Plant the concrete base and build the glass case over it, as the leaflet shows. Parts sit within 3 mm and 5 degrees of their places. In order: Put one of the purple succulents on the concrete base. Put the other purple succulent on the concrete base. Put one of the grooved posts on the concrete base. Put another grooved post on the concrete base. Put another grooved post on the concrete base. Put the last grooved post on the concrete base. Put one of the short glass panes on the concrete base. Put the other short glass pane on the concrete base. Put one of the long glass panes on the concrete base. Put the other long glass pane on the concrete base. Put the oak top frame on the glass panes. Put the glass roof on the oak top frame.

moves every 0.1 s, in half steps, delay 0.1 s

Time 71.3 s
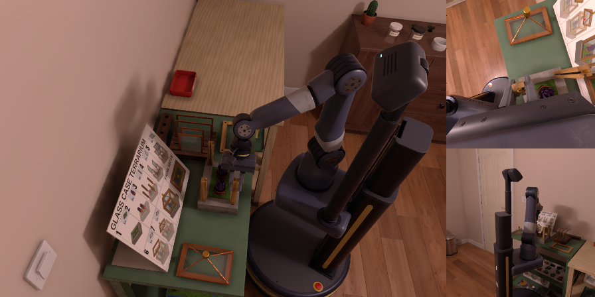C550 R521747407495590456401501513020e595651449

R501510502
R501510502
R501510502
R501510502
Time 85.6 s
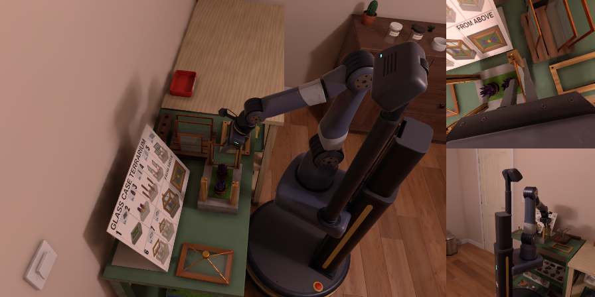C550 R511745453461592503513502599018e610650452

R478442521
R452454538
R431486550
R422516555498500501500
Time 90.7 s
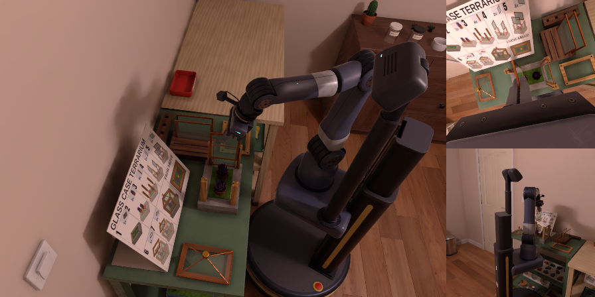C550 R508708422460592505513501599003e609650452

R488534432
R489532464
R495518485
hold
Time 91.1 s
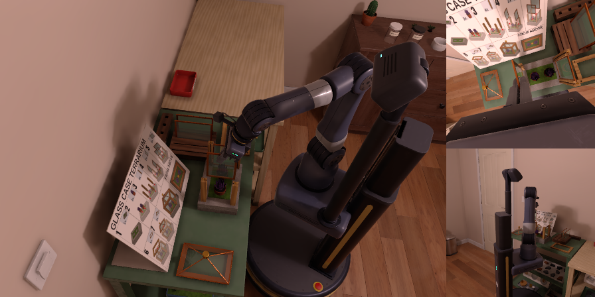C550 R505714411461592504513501599003e603650449

R501500502
hold
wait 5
R501502502
R501506502
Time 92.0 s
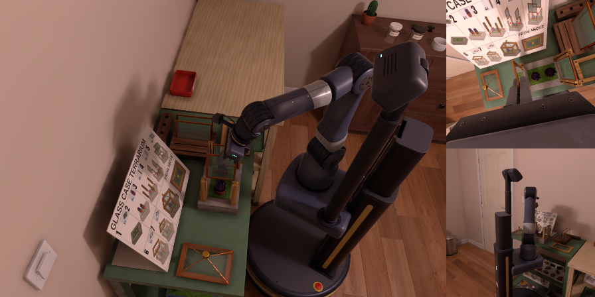C550 R505714411461592504513501599003e603650449

R501508502
R501508502
R502508499
R502508499
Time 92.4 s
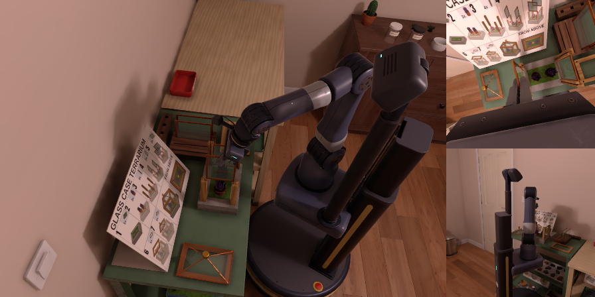C550 R505716411461592504513501599003e603650449

R503508501
R501508502
R501508502
R501510502
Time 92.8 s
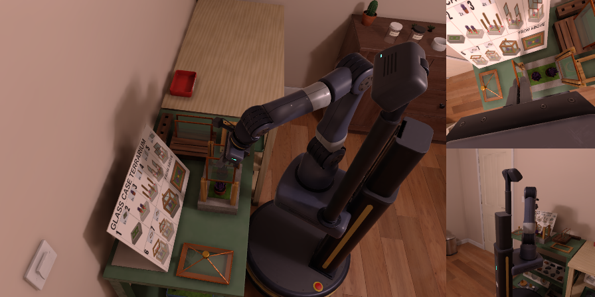C550 R505718411461592504513501599003e603650449

R501508502
R503508501
R503506501
hold
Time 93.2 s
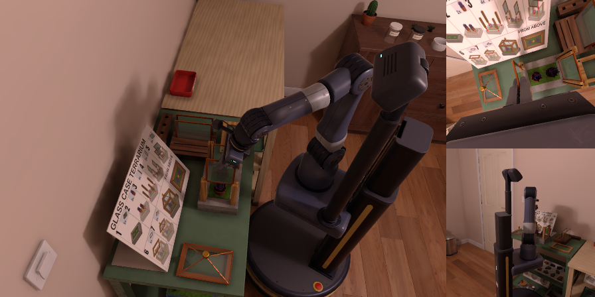C550 R505720411461592504513501599003e602650449

hold
hold
R501520502
R503542501
R503552501
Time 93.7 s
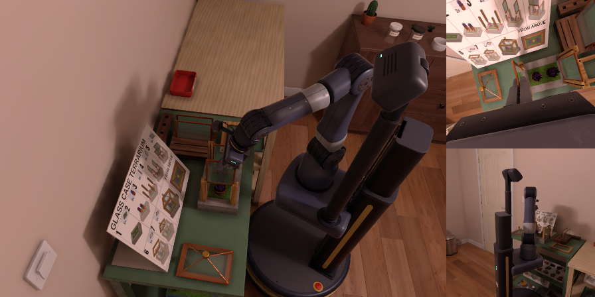C550 R505724411461592504513501599003e601650448

R503554501500498500500
R501558502
R501556502
R503556501
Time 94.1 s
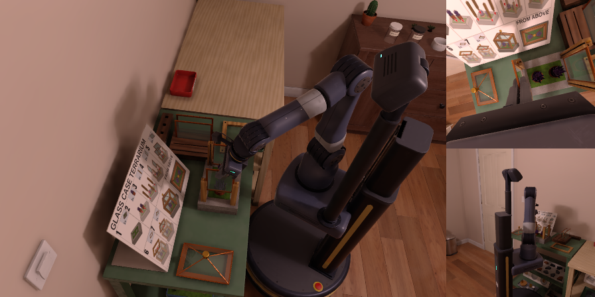C550 R505736411461592504512501599003e598650446

R504554499
R502548499
R503538501
R503526501
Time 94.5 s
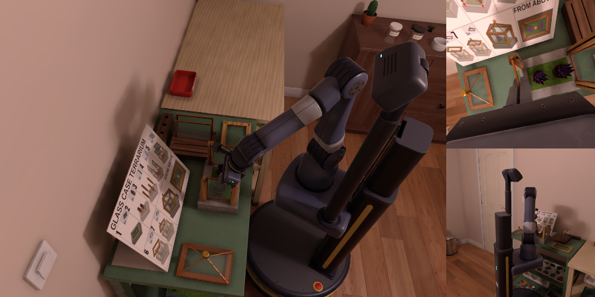C550 R505747411461592504513501599003e593651444

R503518501
hold
hold
R501498502500500500500
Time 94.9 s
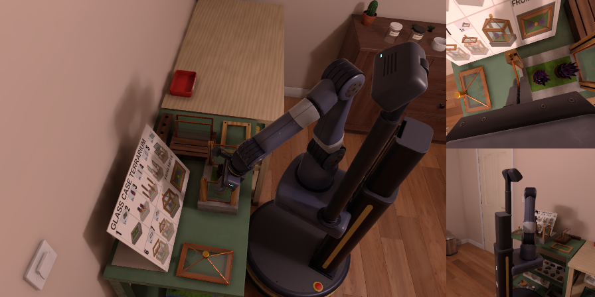C550 R505750411460592505513501599003e592651443

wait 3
R503498501500500500515
hold
hold
R501500502
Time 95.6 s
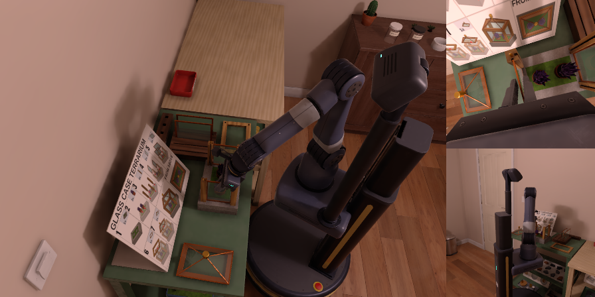C550 R506750411460592505513500599018e593651443

hold
hold
hold
R504478501
R507456502
